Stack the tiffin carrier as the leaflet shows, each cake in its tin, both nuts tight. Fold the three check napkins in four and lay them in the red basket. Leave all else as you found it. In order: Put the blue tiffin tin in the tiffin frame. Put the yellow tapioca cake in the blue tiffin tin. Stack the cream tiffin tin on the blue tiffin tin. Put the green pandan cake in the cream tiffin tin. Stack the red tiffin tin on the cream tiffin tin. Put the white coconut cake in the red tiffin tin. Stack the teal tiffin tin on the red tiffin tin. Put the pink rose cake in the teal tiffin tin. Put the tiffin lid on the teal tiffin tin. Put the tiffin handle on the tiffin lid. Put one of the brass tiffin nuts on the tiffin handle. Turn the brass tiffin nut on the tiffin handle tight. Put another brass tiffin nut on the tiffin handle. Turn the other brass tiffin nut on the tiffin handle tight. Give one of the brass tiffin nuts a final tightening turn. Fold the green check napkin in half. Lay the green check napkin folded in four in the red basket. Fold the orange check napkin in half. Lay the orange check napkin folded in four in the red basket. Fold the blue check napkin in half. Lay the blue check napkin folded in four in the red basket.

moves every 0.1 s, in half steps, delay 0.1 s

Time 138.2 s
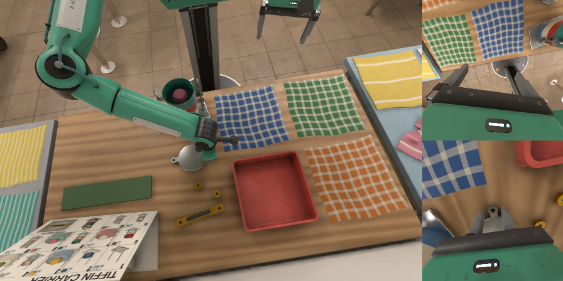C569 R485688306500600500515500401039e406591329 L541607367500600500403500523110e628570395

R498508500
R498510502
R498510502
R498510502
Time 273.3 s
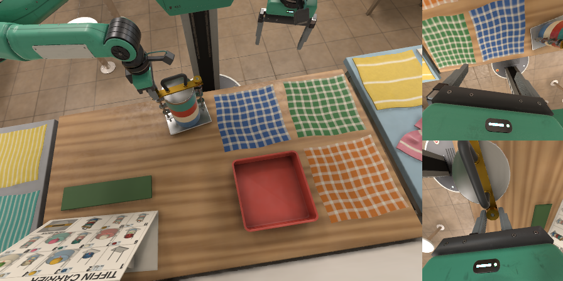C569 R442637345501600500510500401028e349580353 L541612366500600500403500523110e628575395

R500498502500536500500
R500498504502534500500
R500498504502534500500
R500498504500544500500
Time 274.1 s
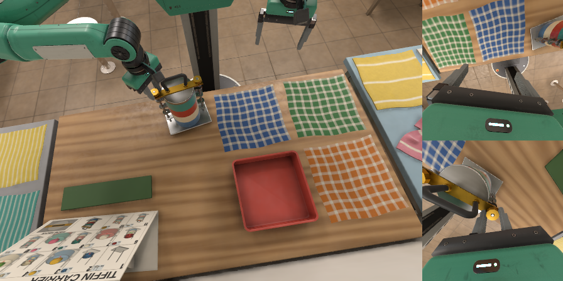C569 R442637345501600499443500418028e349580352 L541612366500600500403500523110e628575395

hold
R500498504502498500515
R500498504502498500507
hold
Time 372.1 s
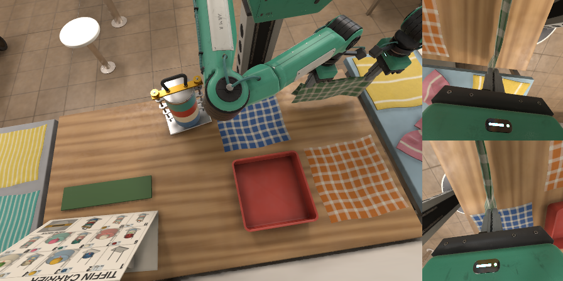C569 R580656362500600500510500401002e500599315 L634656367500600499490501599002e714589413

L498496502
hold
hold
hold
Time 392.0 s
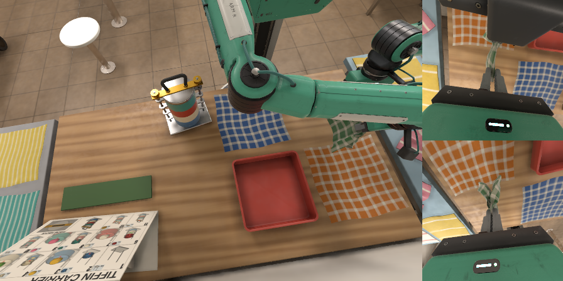C569 R603644310498597524401500490002e513589315 L600644328503597476400500490009e687606367

R455492455 L457492455
R453494455 L455492455
R453492455 L453492455
R453494457 L455494455
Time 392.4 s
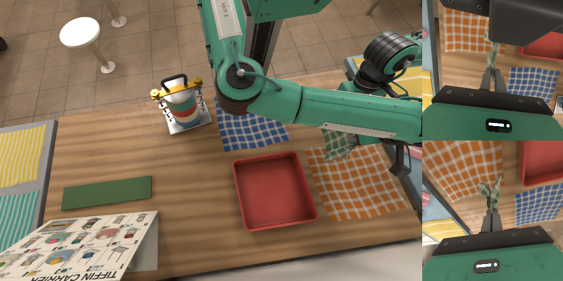C569 R594643300498597524401500490002e506588314 L592643318503597477400500490009e678606358

R455492457 L455494455
R455492455 L455492455
R457494457 L455492457
R459496461 L459494461
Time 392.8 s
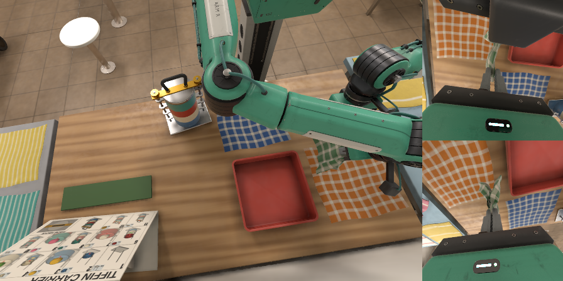C569 R585642290498597524401500490002e500586313 L583642308503597477400500490009e668606351

R466494466 L466494466
R476494476 L478496476
R486496488 L486496486
R494498496
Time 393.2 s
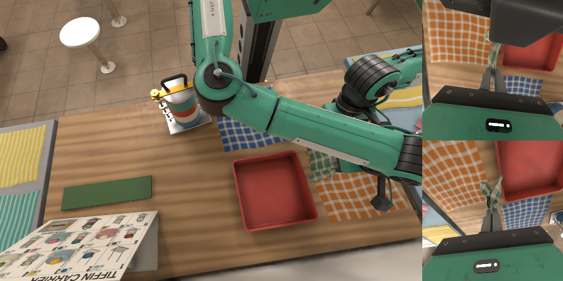C569 R579641285498597524401500490002e497586313 L577641303503597476400500490009e662605347

R496498500
hold
hold
hold
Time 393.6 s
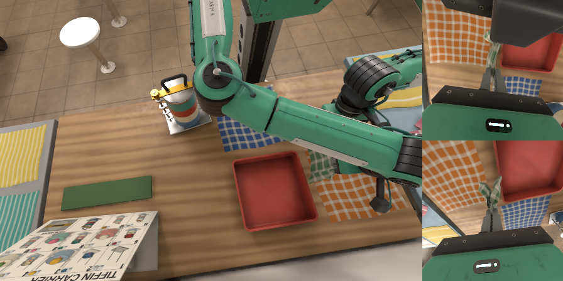C569 R579641284498597524401500490002e497586313 L577641302502597476400500490009e662605347

R500498502
R502498502
hold
L500500502
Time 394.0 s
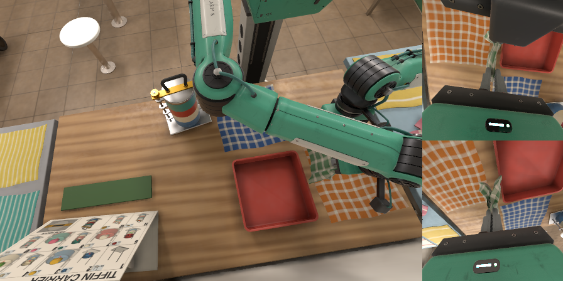C569 R579641284498597524401500490002e498586313 L577641302503597476400500490009e662605347

hold
L500498502
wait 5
R494498500 L494498500
R486498498 L486500498
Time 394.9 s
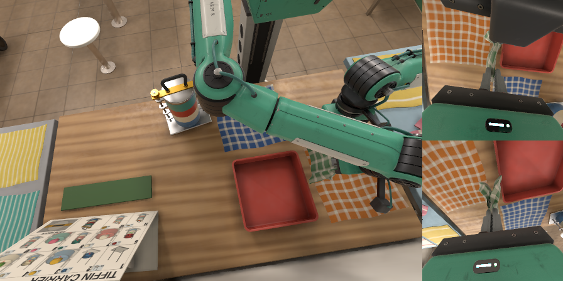C569 R579641284498597524401500490002e497586313 L577641302503597476400500490009e662605347

R474498492 L474500492e476494486
R464500486 L464500486
R456500485 L456498485
R454500487 L454500485
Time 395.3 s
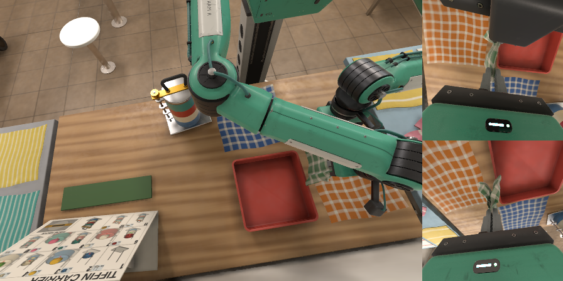C569 R574641282498597524401500490002e492585312 L572642300503597476400500490009e655604344

R456498487 L456498485
R456498485 L456498485
R456498485500500502500 L456498485498500502500
R456500485 L456500485
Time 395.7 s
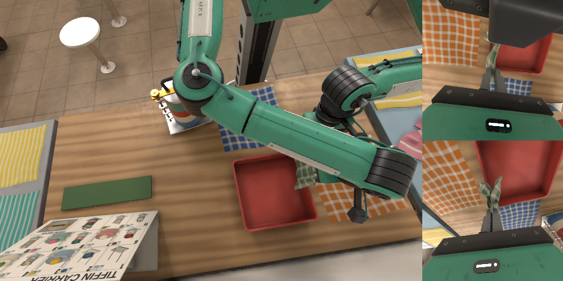C569 R565641278498597524401500490002e485585313 L562642296503597476400500490009e646604340

R456500485500500502500 L458500485
R456500485500500504500 L458498485498500502500
R456498485498500504500 L456498485498500504500e462494489
R456498485498500504500 L456498485
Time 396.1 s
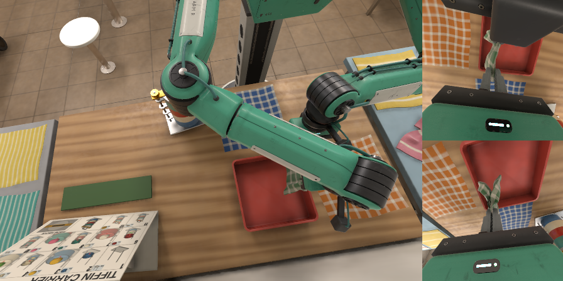C569 R555642275496597524401498490002e480585313 L553642293501597476400499490009e638604338

R456498485498500504500 L458498485500500504500
R456500485500500506500 L456500485500500506500
R458498485500500506500 L458500485498500506500
R458498485500500506500 L458500485498500506500
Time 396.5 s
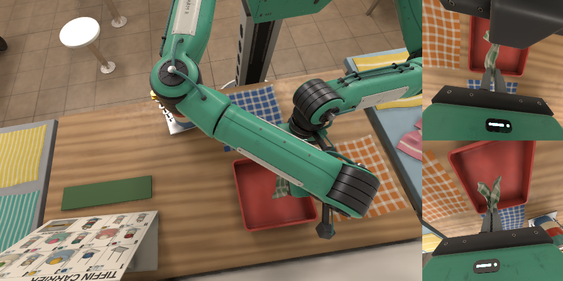C569 R546642271493597524401495490002e475584314 L544642289498597476401496490009e630604336

R458498485498500506500 L460498485498500506500
R456500485498500506500 L458498485498500508500
R456500487498500506500 L456498485498500506500
R458500487500500508500 L458500485498500506500
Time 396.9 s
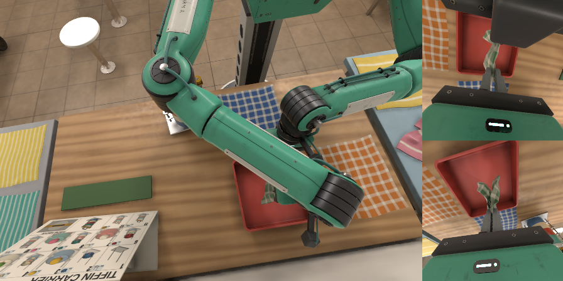C569 R537642267489597523401491490002e471583315 L535642285494597475401491490009e622604336

R458500485500500508500 L460500485498500506500
R460506487498500506500 L462506487498500506500e466496498
R466516490498500506500 L466516488498500506500
R474528494498500506500 L472528492498500506500
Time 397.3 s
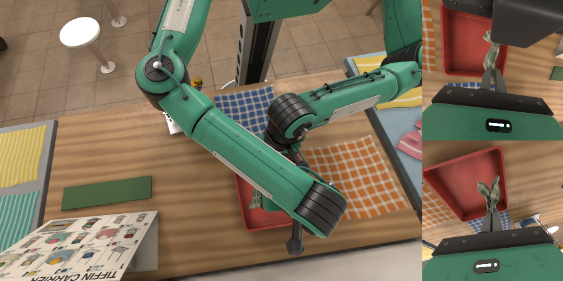C569 R528644264485596523401487490002e469583315 L526644282490596474401487490009e615604335

R482538496498500506500 L482538496498500506500
R488542500498500506500 L490542500498500508500
R494542502500500506500 L494544502
R498542502500500506500 L500544502500500506500
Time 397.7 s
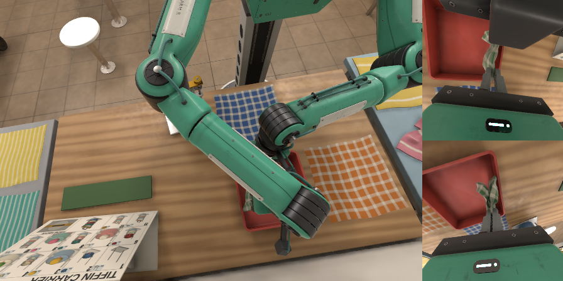C569 R524652263481596522402483490002e469586315 L522652281486595474402483490009e613609337

R510540504498498506500 L510538506500500506500
R524532506498500506500 L524532506498500506500
R538522509498500508500 L536522510498500506500
R544516509 L544516509500500506500
